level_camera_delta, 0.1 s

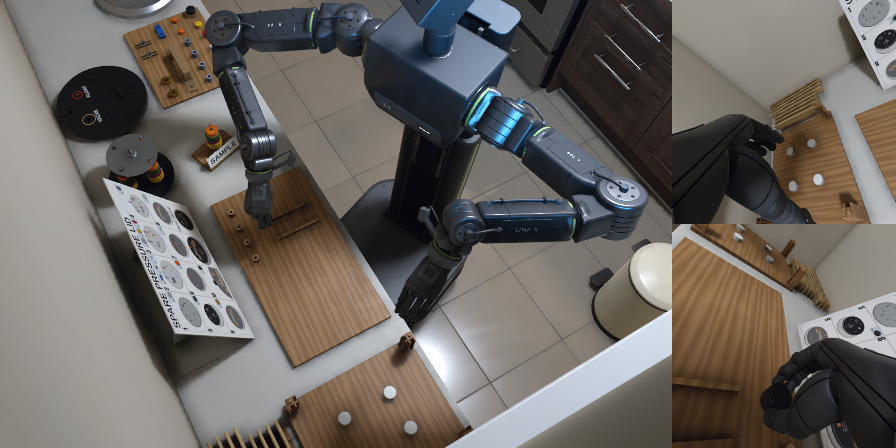R -146 1418 769, 0 100 0, -3 0 -100, 22, tips 13 22 104, 20 57 105, 5 56 105, -8 34 48, -18 34 43. L 181 1199 481, 0 100 0, 63 0 77, 81, tips 13 10 103, 18 -89 104, 3 -90 105, -11 -90 102, -24 -88 86. Base. Camera 1515, 2 88 47, 100 -2 0

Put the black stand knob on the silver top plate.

R429485534500511500485t501514496i499492498m500494498r500500500l500500500 L500500500 B500500500
